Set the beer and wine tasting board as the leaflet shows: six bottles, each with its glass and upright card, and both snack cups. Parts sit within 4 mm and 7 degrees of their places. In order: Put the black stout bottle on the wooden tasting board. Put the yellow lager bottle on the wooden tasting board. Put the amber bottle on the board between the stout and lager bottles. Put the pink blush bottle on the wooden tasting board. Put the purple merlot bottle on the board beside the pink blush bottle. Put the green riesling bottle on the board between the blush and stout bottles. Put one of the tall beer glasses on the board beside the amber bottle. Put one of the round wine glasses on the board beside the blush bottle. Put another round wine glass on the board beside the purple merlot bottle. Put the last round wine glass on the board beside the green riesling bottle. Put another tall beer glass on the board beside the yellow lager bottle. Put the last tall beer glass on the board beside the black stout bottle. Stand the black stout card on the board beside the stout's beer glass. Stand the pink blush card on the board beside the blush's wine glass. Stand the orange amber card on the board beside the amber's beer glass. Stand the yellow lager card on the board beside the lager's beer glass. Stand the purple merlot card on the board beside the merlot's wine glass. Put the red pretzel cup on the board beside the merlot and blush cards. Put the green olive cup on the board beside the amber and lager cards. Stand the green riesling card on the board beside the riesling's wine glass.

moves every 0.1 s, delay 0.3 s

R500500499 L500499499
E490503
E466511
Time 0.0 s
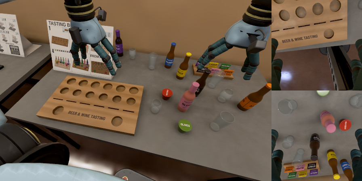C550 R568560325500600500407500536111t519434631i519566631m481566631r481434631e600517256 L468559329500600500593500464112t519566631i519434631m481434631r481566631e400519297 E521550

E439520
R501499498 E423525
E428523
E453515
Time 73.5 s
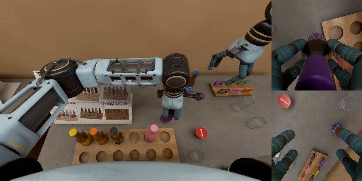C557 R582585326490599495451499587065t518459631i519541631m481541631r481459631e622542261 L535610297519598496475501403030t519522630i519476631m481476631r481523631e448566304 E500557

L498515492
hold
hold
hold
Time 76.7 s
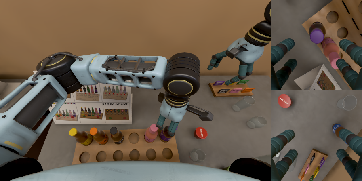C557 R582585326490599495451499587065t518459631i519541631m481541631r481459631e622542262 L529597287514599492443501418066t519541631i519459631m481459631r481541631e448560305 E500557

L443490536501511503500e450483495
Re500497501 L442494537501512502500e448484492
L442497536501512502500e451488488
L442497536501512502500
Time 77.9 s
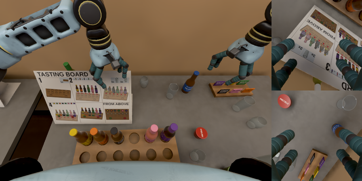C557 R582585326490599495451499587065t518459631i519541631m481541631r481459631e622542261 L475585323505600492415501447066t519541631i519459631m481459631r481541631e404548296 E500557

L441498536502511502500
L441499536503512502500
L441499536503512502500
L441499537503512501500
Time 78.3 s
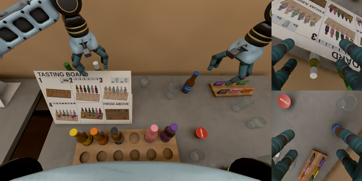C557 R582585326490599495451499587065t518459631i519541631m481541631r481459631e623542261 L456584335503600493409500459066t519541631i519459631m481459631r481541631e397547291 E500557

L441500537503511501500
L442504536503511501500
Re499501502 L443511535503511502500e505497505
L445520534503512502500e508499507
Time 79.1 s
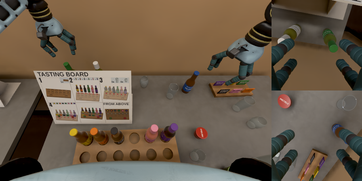C557 R582585326490599495451499587065t518459631i519541631m481541631r481459631e623542261 L418586361501600497401500485066t519541631i519459631m481459631r481541631e395546290 E500557

L491535503503505501500
L496521500502503501500
hold
hold
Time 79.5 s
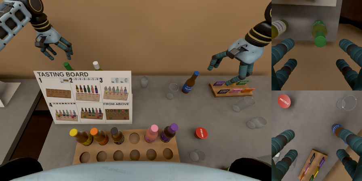C557 R582585326490599495451499587065t518459631i519541631m481541631r481459631e623542261 L407599367500600498400500497066t519541631i519459631m481459631r481541631e398551292 E500557

hold
hold
hold
hold
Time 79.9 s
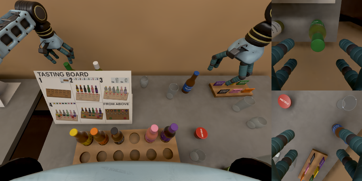C557 R582585326490599495451499587065t518459631i519541631m481541631r481459631e623542261 L406606368499600500400499500066t519541631i519459631m481459631r481541631e398553292 E500557

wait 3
L500510498t500494500i500505500m500505500r500495500
L499521497
L498533497500500499500i500505500
L498540497t500495500i500505500m500505500r500495500
L499544498t500495500i500505500m500505500r500495500
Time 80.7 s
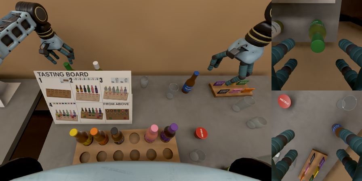C557 R582585326490599495451499587065t518459631i519541631m481541631r481459631e623542261 L406608368499600500400499500062t519539631i519460631m481460631r481539631e397553291 E500557

L500544498t500495500i500505500m500505500r500495500
L500539498t500495500i500505500m500505500r500495500
L500531498t500495500i500505500m500505500r500495500
L500519498t500495500i500505500m500505500r500495500
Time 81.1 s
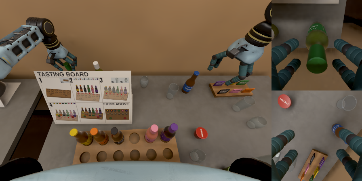C557 R582585326490599495451499587065t518459631i519541631m481541631r481459631e623542261 L405620368500600500400500500052t519533631i519465631m481465631r481535631e398559291 E500557

Lt500495500i500505500m500505500r500495500
L500502499t500496500i500505500m500505500r500495500
Lt500496500i500505500m500506500r500494500
Lt500501500i500505500m500501500r500494500
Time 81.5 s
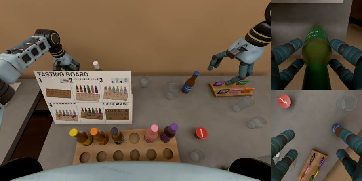C557 R582585326490599495451499587065t518459631i519541631m481541631r481459631e623542261 L405632367500600500400500500039t519527631i519471631m481471631r481529631e400563292 E500557

Lt500498500i500504499m500505499r500495499
Lt500492498i500513496m500514496r500487496
Lt500485495i500520493m500522492r500479492
L500493499500499500500t500485495i500523492m500524492r500476491
L500480499500497500500i500522492m500523492e497488500
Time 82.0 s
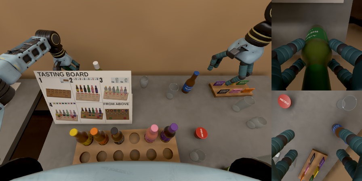C557 R582585326490599495451499587065t518459631i519541631m481541631r481459631e623542261 L405632368500600500400500500034t519525631i519475631m481474631r481526632e400564292 E500557

L500462498500495500500
L500445497500493500500
L501434496500492500500
L502429496500491500500
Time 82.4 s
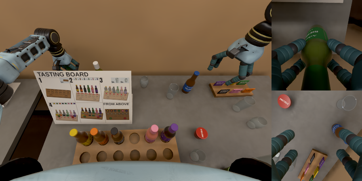C557 R582585326490599495451499587065t518459631i519541631m481541631r481459631e623542261 L405630367500600500400500499030t519522630i519477631m481475631r481524631e400563291 E500557

L504428494500490500500
L505428492500490500500
L506428489500490500500
L509429486499490499500e501473500
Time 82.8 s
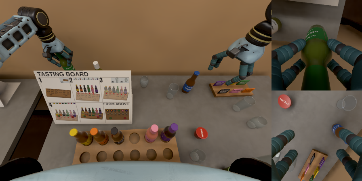C557 R582585326490599495451499587065t518459631i519541631m481541631r481459631e623542261 L405610367500600500400500490029t519522630i519477631m481475631r481524631e396554290 E500557

L512431482499490499500e501475499
L516434477499490500500e500475498
L520439470500490500500e495476492
L526446462500490500500e491475487
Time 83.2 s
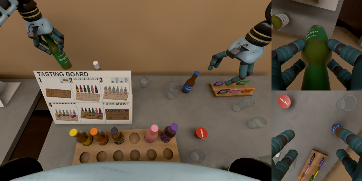C557 R582585326490599495451499587065t518459631i519541631m481541631r481459631e623542261 L408584364500600501403500477029t519522630i519477631m481475631r481524631e395546289 E500557

L531458454499490500500e487474480
L535473448499490500500e485480478
L538486444499490499500e484489478
L541496443499490499500e486496481
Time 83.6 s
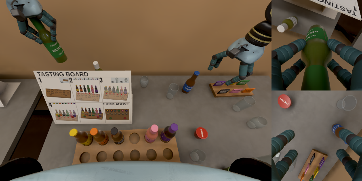C557 R582585326490599495451499587065t518459631i519541631m481541631r481459631e623542261 L415565354499600501406500466029t519522630i519477631m481475631r481524631e393538286 E500557

L543502443498491499500e489499485
L544504444498491499500
L546505446498490499500
L548504448499490499500
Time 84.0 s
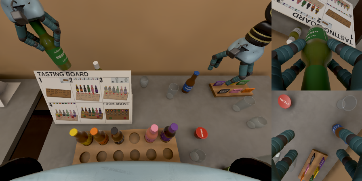C557 R582585326490599495451499587065t518459631i519541631m481541631r481459631e623542261 L428561336499600502411500455029t519522630i519477631m481475631r481524631e387533279 E500557

L550504450499490499500
L552505451499490499500
L553505453499490499500e517487516
L555505455499490499500e523484521
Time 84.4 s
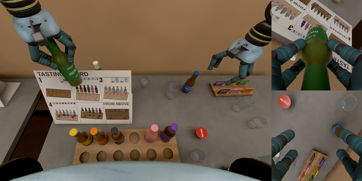C557 R582585326490599495451499587065t518459631i519541631m481541631r481459631e623542261 L444563319499600501416500445029t519522630i519477631m481475631r481524631e385533276 E500557

L556505458499490499500e530481524
L557507459499490499500e535480526
L557513461499491499500e541482527
L555521463499491499500e544486527
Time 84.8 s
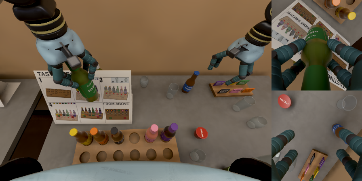C557 R582585326490599495451499587065t518459631i519541631m481541631r481459631e623542261 L460565306499600501422500437029t519522630i519477631m481475631r481524631e390529281 E500557

L550531466499490499500e545496528
L544541470500490499500e543505528
L536550475500490498500e540511524
L529557479500490498500e535515521
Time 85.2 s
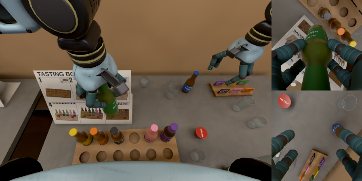C557 R582585326490599495451499587065t518459631i519541631m481541631r481459631e622542261 L481570292498600500431499428029t519522630i519477631m481475631r481524631e403522290 E500557

L522561484500490498500e531519518
L516564487500491498500e527524516
L511566490500491498500e525526513
L507566493500491499500e520528512
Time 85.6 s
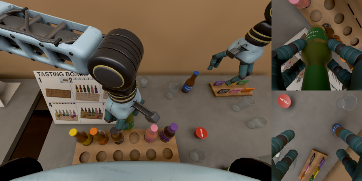C557 R582585326490599495451499587065t518459631i519541631m481541631r481459631e622542261 L493588284499600500440499420029t519522630i519477631m481475631r481524631e418525299 E500557

L504560495500491499500e518527509
L502549496500493499500
L501534497
hold
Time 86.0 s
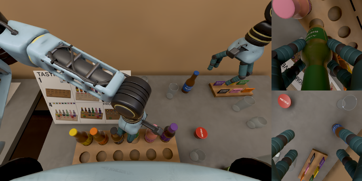C557 R582585326490599495451499587065t518459631i519541631m481541631r481459631e622542261 L497608281499600500448499415029t519522630i519477631m481475631r481524631e427533304 E500557

hold
hold
hold
L499501499
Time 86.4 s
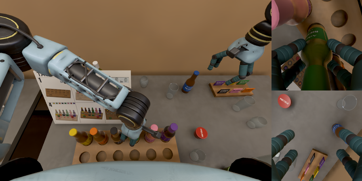C557 R582585326490599495451499587065t518459631i519541631m481541631r481459631e622542261 L497622281499600500453499412029t519522630i519477631m481475631r481524631e431539306 E500557

L499504500
L499509500
L499514499
L499514499
L500511499
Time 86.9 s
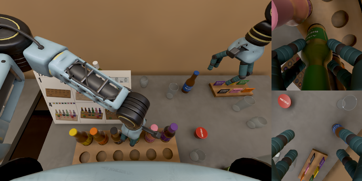C557 R582585326490599495451499587065t518459631i519541631m481541631r481459631e622542261 L498623281500600500453500412029t519522630i519477631m481475631r481524631e431540306 E500557

L500506499
hold
hold
hold
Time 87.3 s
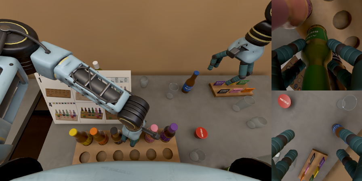C557 R582585326490599495451499587065t518459631i519541631m481541631r481459631e622542261 L498627281500600500453500412029t519522630i519477631m481475631r481524631e432543306 E500557

Lt499490497i501516494m501517494r501482494
Lt500497500i500506499m500506499r500494499
L499499499t500501500i500499500m500499500r500501500
L499497499t500503500i500497500m500497500r500503500
L499490499t500505500i500495500m500495500r500505500
L499480499t500517500i500483500m500483500r500517500
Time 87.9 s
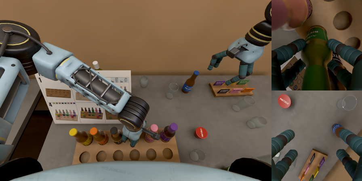C557 R582585326490599495451499587065t518459631i519541631m481541631r481459631e622542262 L498628281500600500453500412031t519523631i519476631m481475631r481525631e432543306 E500557

L499466499t500517500m500485500r500517499
L499456499t500512500i500488500m500489500r500511500e491476495
L498450499i500495500m500496500e489473494
L498449499e489474493
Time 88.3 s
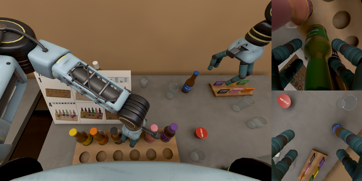C557 R582585326490599495451499587065t518459631i519541631m481541631r481459631e622542261 L498624281500600500453500412051t519534631i519467631m481466631r481534632e431542306 E500557

L499454498r500499500
L499462499
L499476499
hold
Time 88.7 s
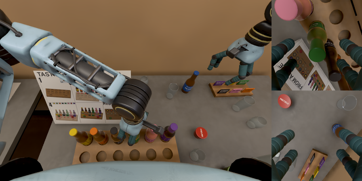C557 R582585326490599495451499587065t518459631i519541631m481541631r481459631e622542262 L498607281500600500453500412066t519541631i519459631m481459631r481542631e428533304 E500557

L499496499
hold
hold
hold
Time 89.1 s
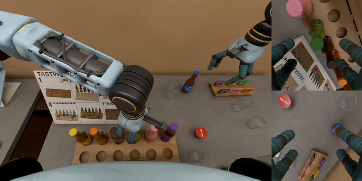C557 R582585326490599495451499587065t518459631i519541631m481541631r481459631e622542262 L498600281500600500453500412066t519541631i519459631m481459631r481541631e426529303 E500557

B499498500
B497494500
B494487500
B490480500
B486473500
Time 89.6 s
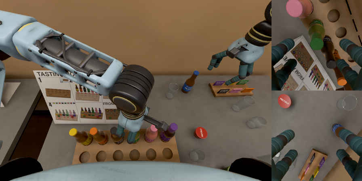C557 R582585326490599495451499587065t518459631i519541631m481541631r481459631e623542261 L498599281500600500453500412066t519541631i519459631m481459631r481541631e426529303 E500557

B483467500
B480461500
B477456500
B475451500
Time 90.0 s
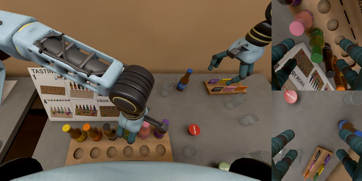C557 R582585326490599495451499587065t518459631i519541631m481541631r481459631e621542262 L498599281500600500453500412066t519541631i519459631m481459631r481541631e425529303 E500557

B473447499
B471444499
B470441500
B469439500
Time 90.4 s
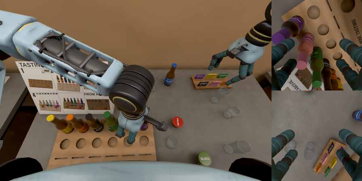C557 R582585326490599495451499587065t518459631i519541631m481541631r481459631e623542261 L498599281500600500453500412066t519541631i519459631m481459631r481541631e427529302 E500557

B469438500
B469438500
B469439500
B469440499
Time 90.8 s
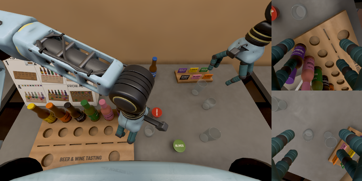C557 R582585326490599495451499587065t518459631i519541631m481541631r481459631e619542263 L498599281500600500453500412066t519541631i519459631m481459631r481541631e423529304 E500557

B470442499
B472445500
B474449500
B476453500
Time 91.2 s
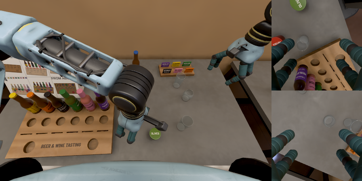C557 R582585326490599495451499587065t518459631i519541631m481541631r481459631e619542263 L498600281500600500453500412066t519541631i519459631m481459631r481541631e423529304 E500557

B479458500
B481463500
B484469500
B488476500
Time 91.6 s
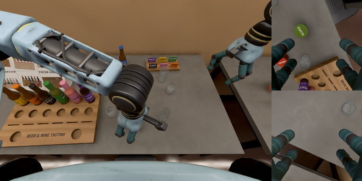C557 R581585327490599495451499587065t518459631i519541631m481541631r481459631e619542263 L497599281500600500453500412066t519541631i519459631m481459631r481541631e423529304 E500557

B491483500
B494490500
hold
hold
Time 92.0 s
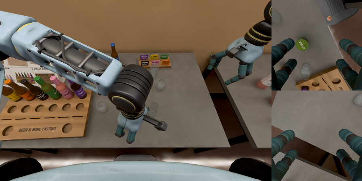C557 R581585327490599495451499587065t518459631i519541631m481541631r481459631e620542263 L497599281499600500453500412066t519541631i519459631m481459631r481541631e424529304 E500557

hold
hold
hold
hold
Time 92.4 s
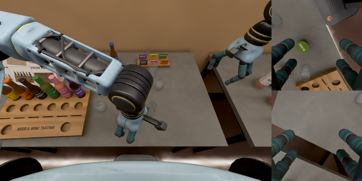C557 R581585327490599495451499587065t518459631i519541631m481541631r481459631e622542262 L497600281500600500453500412066t519541631i519459631m481459631r481541631e426529303 E500557

hold
hold
L499500500t499498500i500501500m500501500r500499500
L503503506500496499500t499497500i500504500m500504500r500496500
